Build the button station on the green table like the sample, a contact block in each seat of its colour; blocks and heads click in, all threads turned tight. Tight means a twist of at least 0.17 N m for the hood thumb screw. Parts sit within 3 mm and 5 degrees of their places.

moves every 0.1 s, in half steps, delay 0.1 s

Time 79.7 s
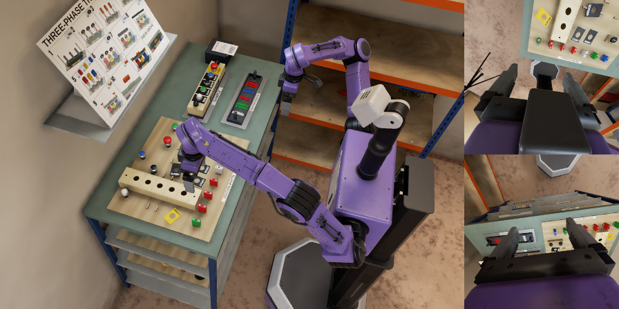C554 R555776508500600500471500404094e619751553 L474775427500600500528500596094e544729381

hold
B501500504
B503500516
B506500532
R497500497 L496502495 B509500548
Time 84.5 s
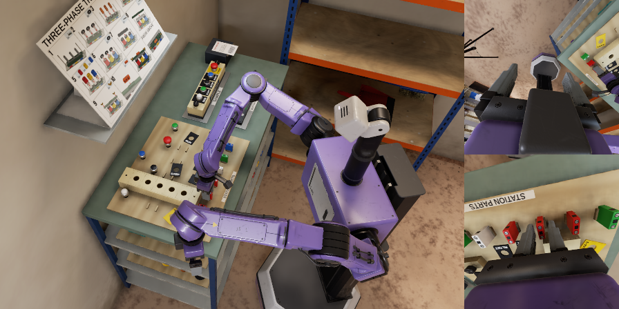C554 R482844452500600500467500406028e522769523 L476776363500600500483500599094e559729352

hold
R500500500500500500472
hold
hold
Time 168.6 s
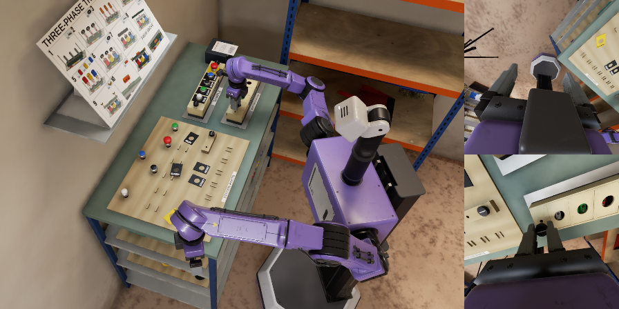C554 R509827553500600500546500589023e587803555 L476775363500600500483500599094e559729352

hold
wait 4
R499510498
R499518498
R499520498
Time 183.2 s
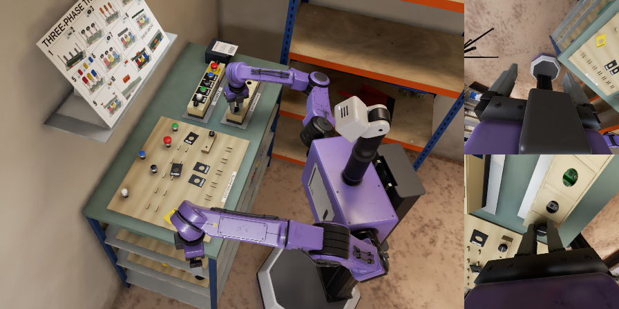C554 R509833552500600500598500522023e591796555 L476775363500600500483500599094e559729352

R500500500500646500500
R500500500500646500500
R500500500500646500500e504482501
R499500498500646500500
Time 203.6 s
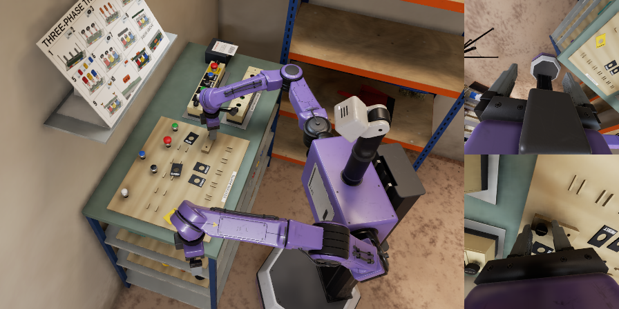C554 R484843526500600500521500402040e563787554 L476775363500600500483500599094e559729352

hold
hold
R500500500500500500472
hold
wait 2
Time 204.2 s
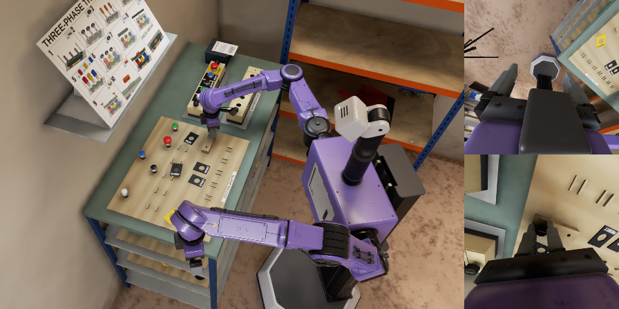C554 R484843526500600500521500402023e563787555 L476775363500600500483500599094e559729352

R500484500
R500458500
R506426513500496500500
R518402534500484500500
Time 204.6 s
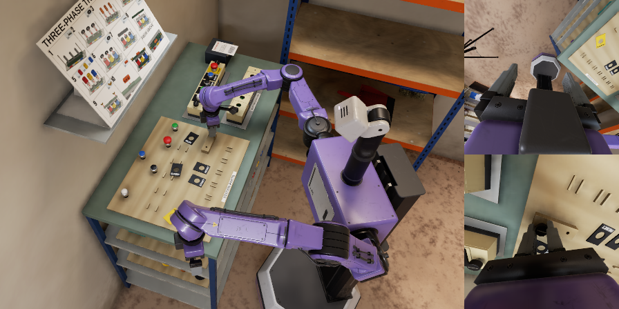C554 R484839526500600500521500402023e563787555 L476776363500600500483500599094e559729352

R536404568502468499500
R555426604502450499500
R569454631501438497500
R576476647499430498500
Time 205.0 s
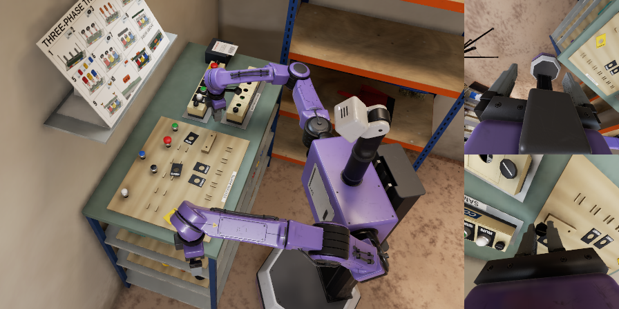C554 R490825538499600500540501408023e569786556 L476776362500600500483500599094e559729352

R578490653499428498500e588504503
R581498654502426499500e577504501
R580500652502426499500e566510500
R580500652502426499500e551518495
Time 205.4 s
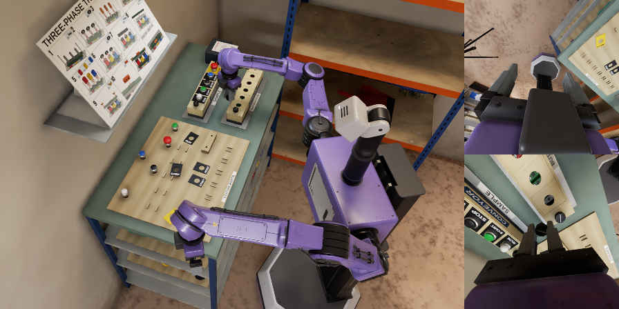C554 R503823563500600499574500433023e584786557 L476775363500600500483500599094e559729352

R580500652502428499500e539524495
R580500652502428499500e522526497
R580500650502428499500e504530499
R576502645502430499500e491528499
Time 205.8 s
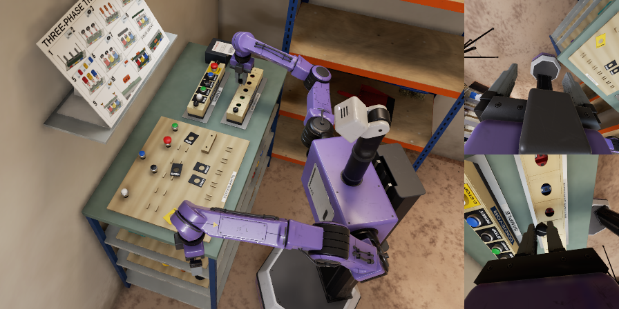C554 R517823589500600499595500469023e591789556 L476775363500600500483500599094e559729352

R569506633502436499500
R562510618502442499500
R551514597502452499500
R540520577502462499500
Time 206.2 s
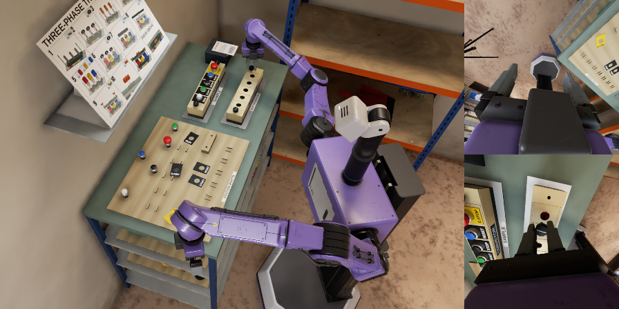C554 R529824610500600499600500506023e588793556 L476775363500600500483500599094e559729352

R527520552502474499500
R515518531
R507512514503494501500
R502506506
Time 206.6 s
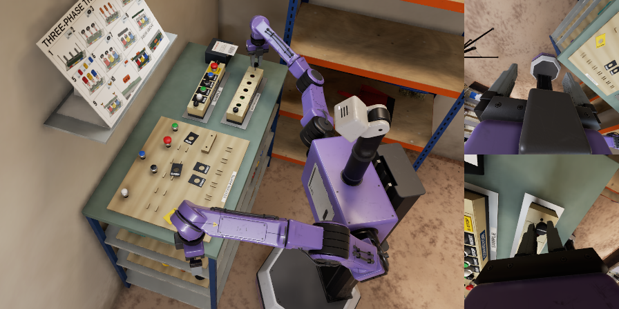C554 R534827619500600499598500520023e584794556 L476775363500600500483500599094e559729352

hold
hold
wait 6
R499510498
R501518496500498500500
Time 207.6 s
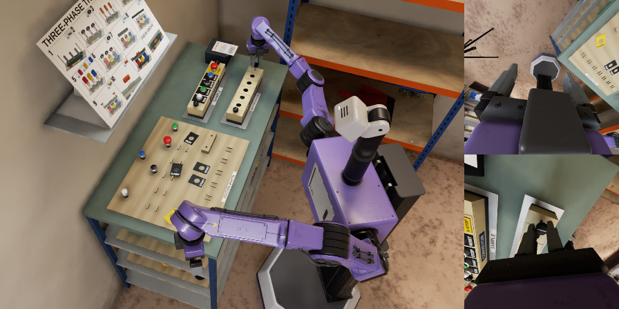C554 R534828620500600500598500521023e585795556 L476775363500600500483500599094e559729352

R501520496
R501514496
R499512498
R499510498
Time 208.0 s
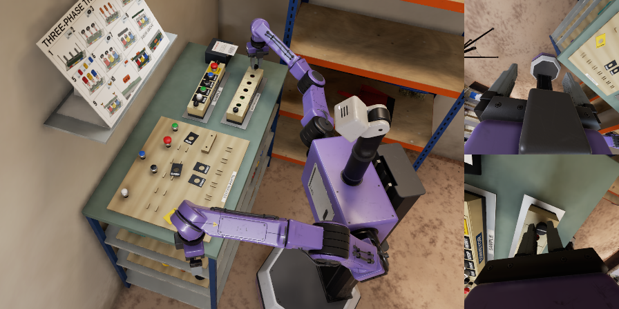C554 R534830619500600500598500521023e586796556 L476775363500600500483500599094e559729352

R499510498
hold
hold
hold
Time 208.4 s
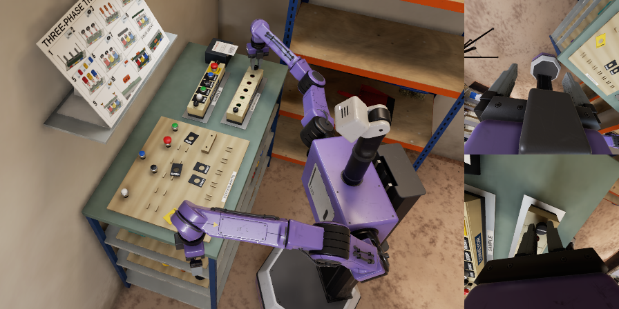C554 R534831619499600501598500522023e586796556 L477775363500600500483500599094e559729352

R499490498
R499478498
R499474498
hold
hold
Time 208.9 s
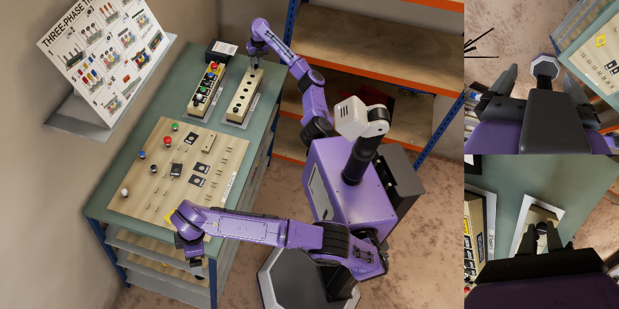C554 R534829619500600500598500522023e585795556 L476775363500600500483500599094e559729352

hold
hold
hold
hold
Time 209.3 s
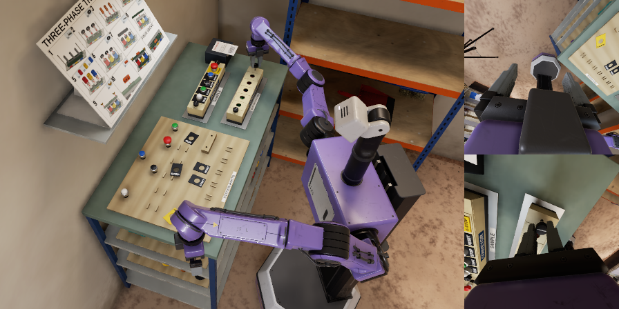C554 R534828619500600500598500522023e585795556 L476775363500600500483500599094e559729352

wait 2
R501508497
R501514497
R501516497
R502520499
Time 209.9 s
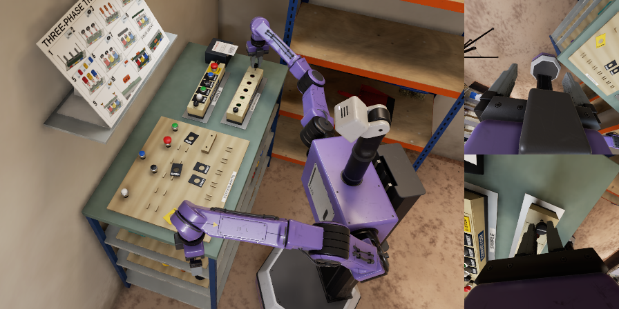C554 R534828619500600501598500522023e586795556 L476775362500600500483500599094e559729352

R501524502
R501528504
R499530504
hold
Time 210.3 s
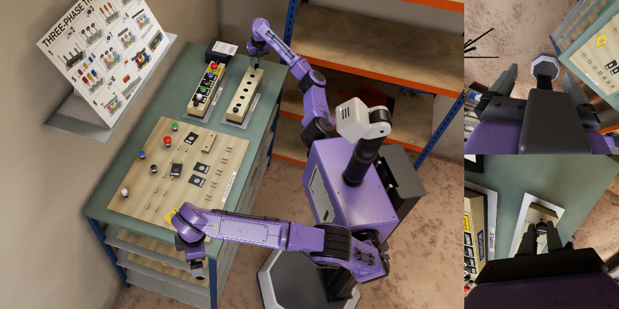C554 R534828618499600501598501522023e586795556 L477776362500600500483500599094e559729352

R500530506497500497500
hold
hold
R499528509
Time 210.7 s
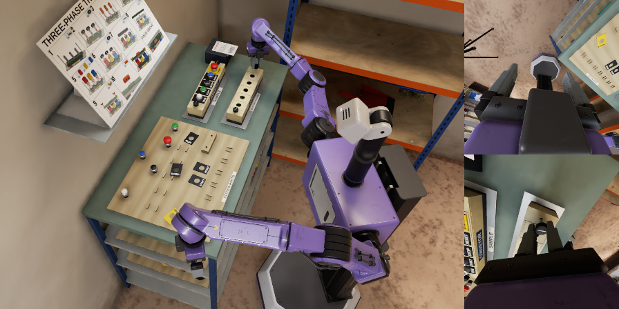C554 R534829618500600501598500522023e586795556 L477776361500600500483500599094e559729352

hold
hold
hold
R499512504
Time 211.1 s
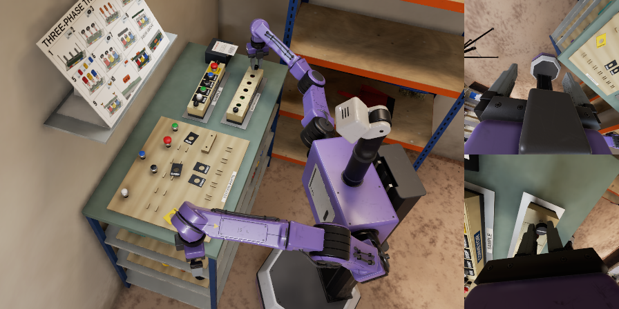C554 R534830618501600500598499522023e585795556 L477775362500600500483500599094e559729352

R499510504
R499508504501498502500
hold
hold
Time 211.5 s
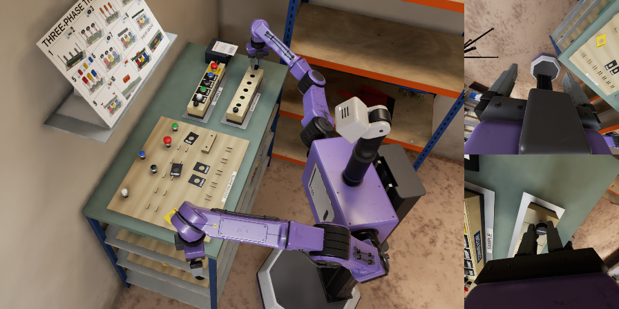C554 R534830618501600500598500522023e586795556 L477775362500600500483500599094e559729352

R499506504500498500500
R498506505
hold
R498506507
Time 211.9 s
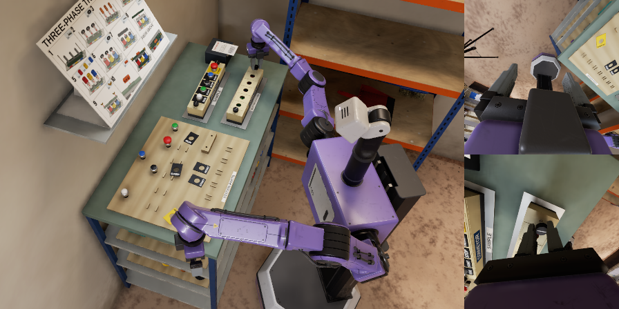C554 R534830618500600500597500523023e586796556 L477775362500600500483500599094e559729352

R500506506
R499506504
R499506503
hold
hold
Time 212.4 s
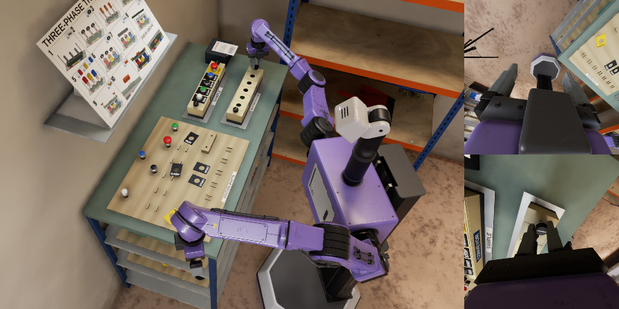C554 R534830618500600500597500523023e586795556 L477775362500600500483500599094e559729352

R496506501
R494506502
R495506504
hold
R494504506
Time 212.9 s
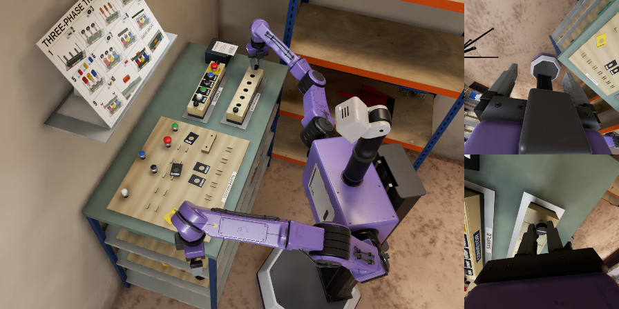C554 R534830618501600500597500523023e586795556 L477775362500600500483500599094e559729352

hold
R496506508
hold
hold
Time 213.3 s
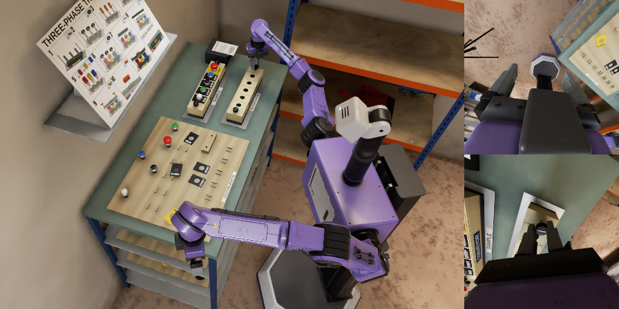C554 R534830618501600499597499523023e585795556 L477775362500600500483500599094e559729352

R499506504
hold
R501506504
hold
R503506501
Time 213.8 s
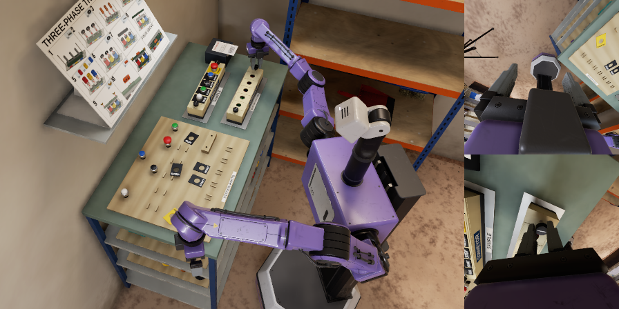C554 R534830618500600500597500524023e586795556 L477775362500600500483500599094e559729352

R502504499
R501504502
R499504503500498500500
hold
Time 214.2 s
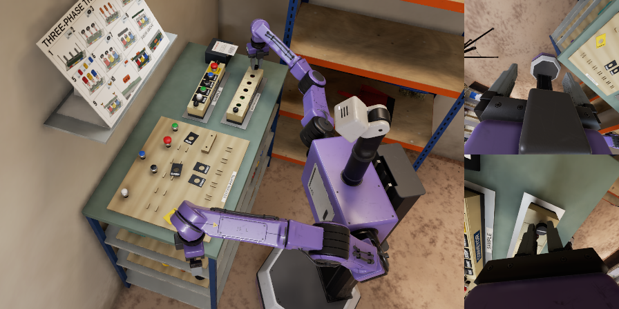C554 R534830618500600500597500524023e586796556 L476775362500600500483500599094e559729352

R499504503500496500500
hold
R499506503503498501500
R499506503503498503500
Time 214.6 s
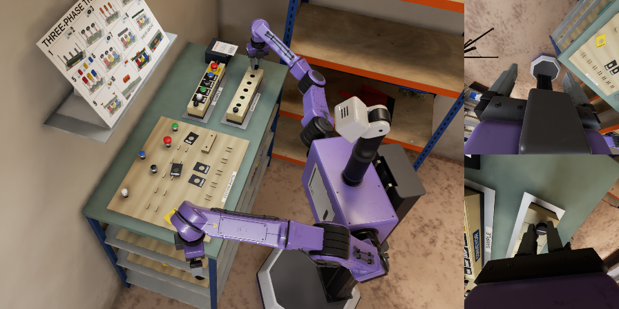C554 R534830618500600500597500525023e586796556 L477775362500600500483500599094e559729352

R494506500504498505500
R493504498
R491504499
R492504501
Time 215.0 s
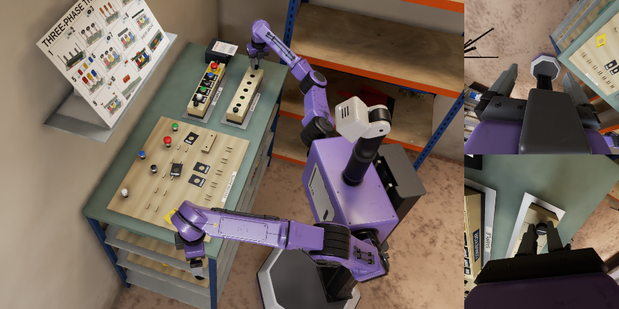C554 R534830618499600502597501526023e587796556 L477775363500600500483500599094e559729352

R490504501
hold
R485504501
hold
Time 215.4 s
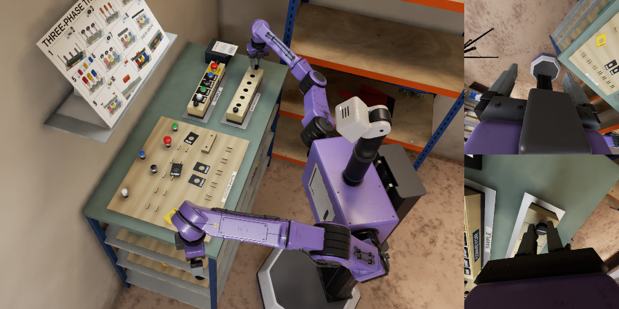C554 R534830618499600501597500526023e587796556 L477775362500600500483500599094e559729352

R488504502 L496502501
R490504501
R494504500499498504500
R497504499
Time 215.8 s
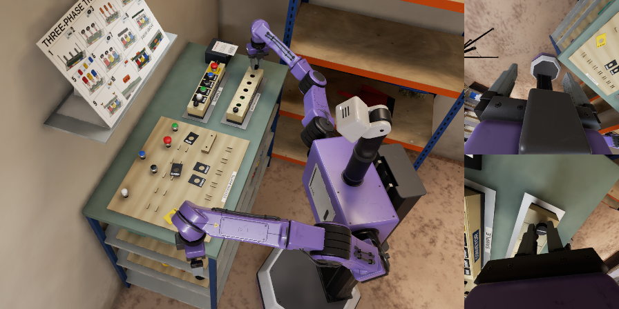C554 R534830618500600501597500526023e586796556 L477775362500600500483500599094e559729352

R502504499
R502504499
R496502499499498503500 L498500501
hold
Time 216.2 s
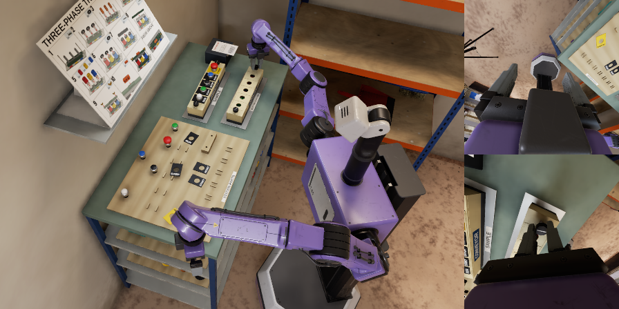C554 R534831618498600501596501527023e588796556 L477775362500600500483500598094e559729352

R494504500
R494504502501496502500
R497504503
hold
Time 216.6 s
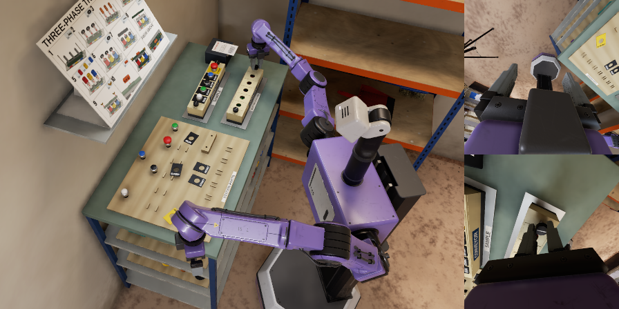C554 R534831618498600501596501528023e587796556 L477775362500600500483500599094e559729352

R499506503
R501506502
hold
R503504501
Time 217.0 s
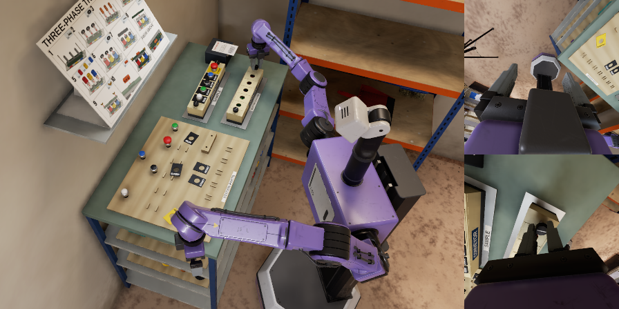C554 R534831618498600501596501529023e587796556 L477775362500600500483500599094e559729352

R501504504
L499500503
R501504504500500500500
R504504505
R506506504
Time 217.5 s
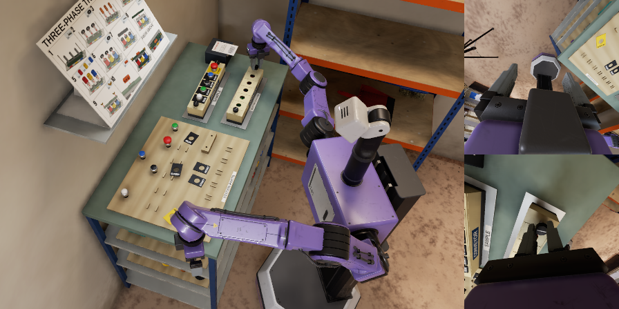C554 R534831618498600501596502529023e588797556 L476776362500600500483500599094e559729352

R508506506
hold
R510504505
R512506504
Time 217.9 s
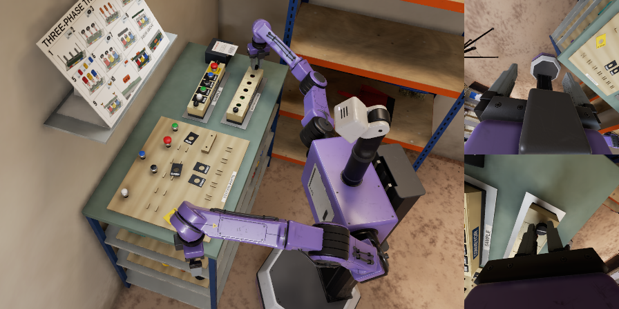C554 R534831618497600501596503529023e588797556 L476776362500600500483500599094e559729352

R514506504
R516506503
R513506502502500499500
R509506501501500502500
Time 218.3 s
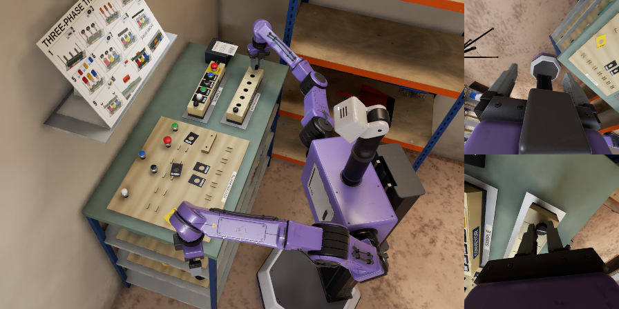C554 R534831618496600501595503530023e589797555 L476776362500600500483500598094e559729352

R505506502502502506500
R501504502
R497500503501500502500
R495498504500500500500
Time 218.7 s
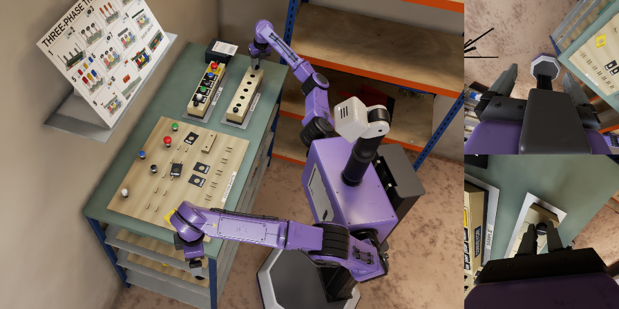C554 R534831618492600502595507529023e590798555 L476776362500600500483500599094e559729352

R494498502
R494500502
R494504500 L500500500
R492504501
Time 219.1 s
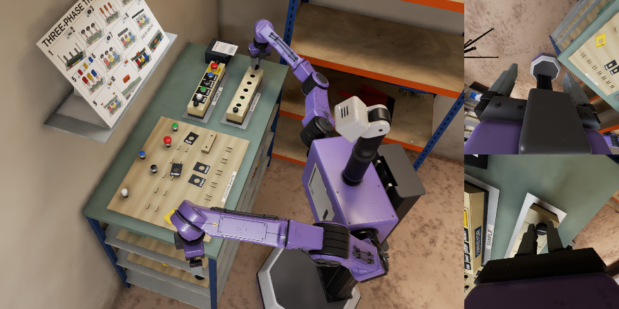C554 R534831619493600502595506529023e590798555 L476775363500600500483500599094e559729352

R492506501
R494504500 L498500501
R496506499
hold
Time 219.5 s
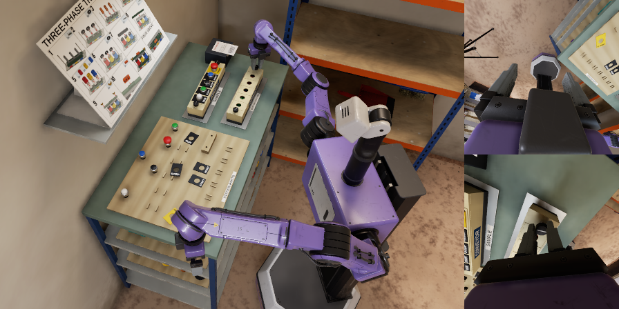C554 R534831619494600502595505529023e590798555 L477775362500600500483500599094e559729352

hold
hold
R496504501
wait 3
R496502501
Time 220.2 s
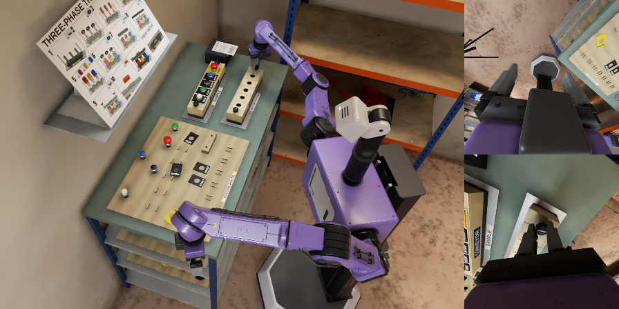C554 R534831619493600502595506529023e590798555 L477775362500600500483500599094e559729352

R498504501
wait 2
R497504499 L499500503
R497504497
R496504495
R498504494
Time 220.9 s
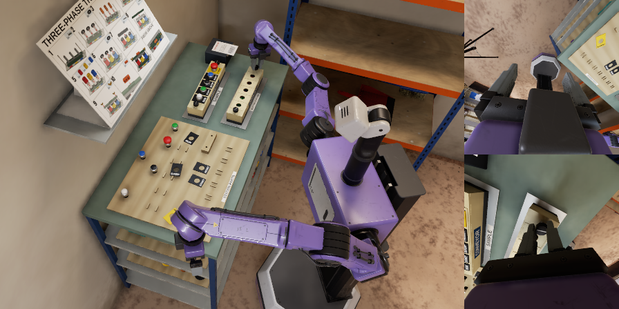C554 R534831619493600503595506529023e590798555 L477775363500600500483500599094e559729352

R497504492
R495502491
hold
R494498494
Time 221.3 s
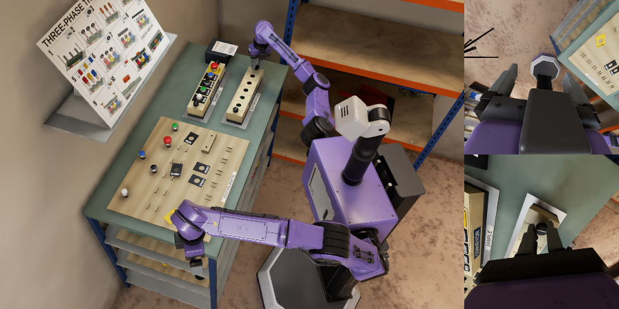C554 R534831619493600504595506529023e591798555 L477775363500600500483500599094e559729352

R495496498
R496496501
R497498503
hold
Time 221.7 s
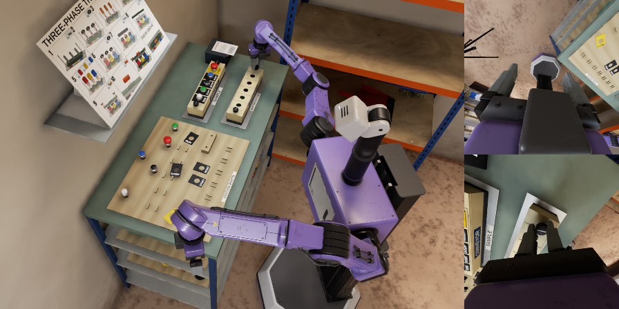C554 R534831619493600502595506529023e590798555 L476775363500600500483500599094e559729352

R495502504
R495504504
R495506504
hold
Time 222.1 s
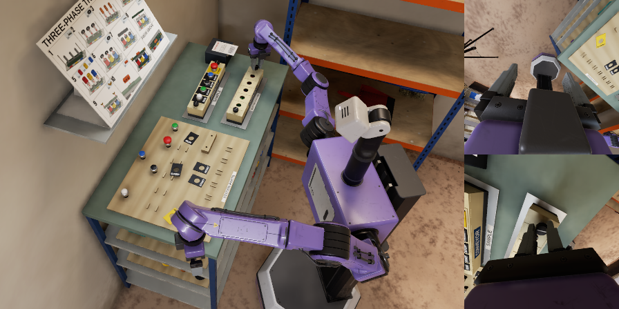C554 R534831619493600502595506530023e589798555 L477775362500600500483500599094e559729352

R496504501
R496504501
R498506501
hold
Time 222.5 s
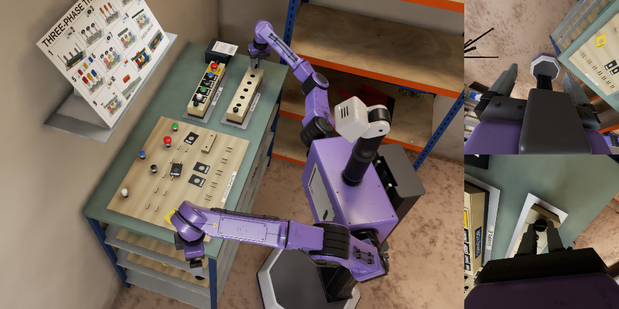C554 R534831619492600502595507529024e590798555 L476775362500600500483500599094e559729352

hold
hold
hold
R500504500
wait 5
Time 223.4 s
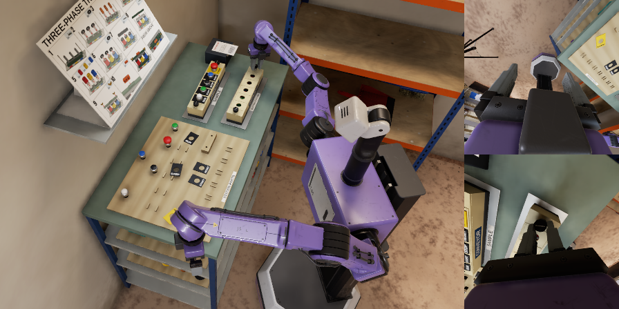C554 R534831619492600503595507529024e590798555 L477775362500600500483500599094e559729352

R498504501
hold
R496504499
hold
R494504500
R492504501
R490504501
R488504502
R486504503
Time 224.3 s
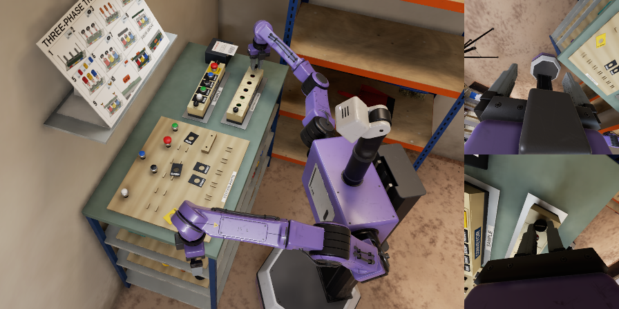C554 R534831619493600503595506529024e589798555 L477775362500600500483500599094e559729352

R484504503
R487502505
R488500502 L496502501
R492496501
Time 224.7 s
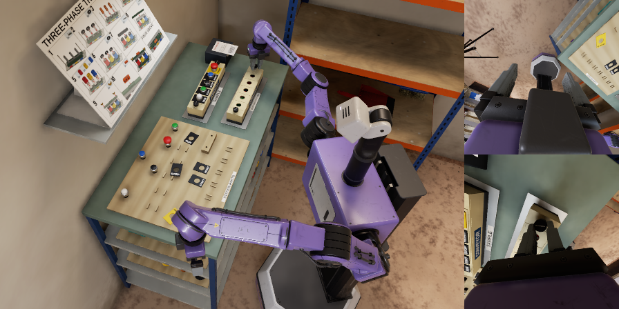C554 R533831619494600502596505529024e588797556 L477775362500600500483500599094e559729352

R497498499 L497502503
R501502497
R501502496
R501502496
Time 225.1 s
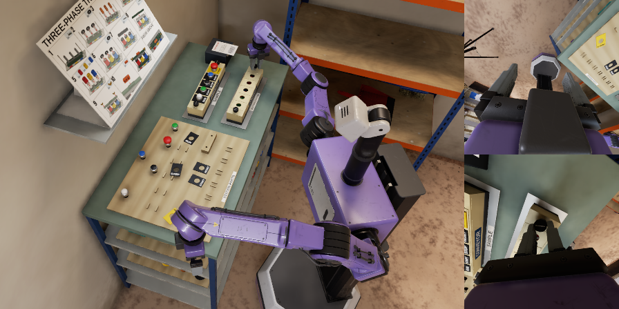C554 R533831619494600502595505529024e589798555 L477775363500600500483500599094e559729352

R501502496
R498502501
R496502501
R496504501
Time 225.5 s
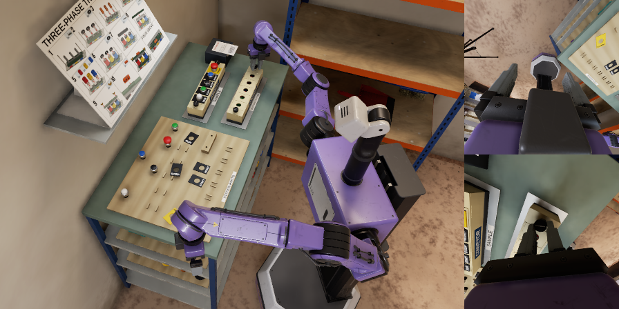C554 R534832618493600503595506529024e590798555 L477775363500600500483500599094e559729352

hold
R498506501
hold
R498508501
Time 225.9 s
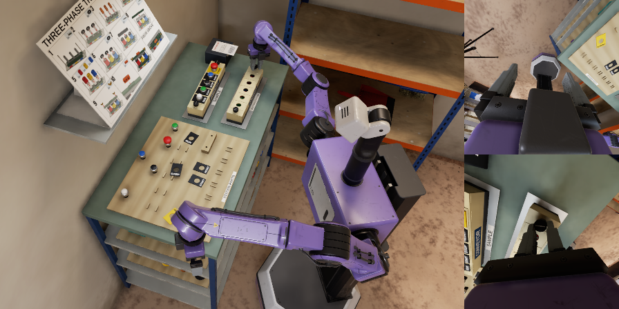C554 R534832618493600502595506529024e590798555 L477775362500600500483500599094e559729352

L498500501
R499506503
hold
R501502502500500500500
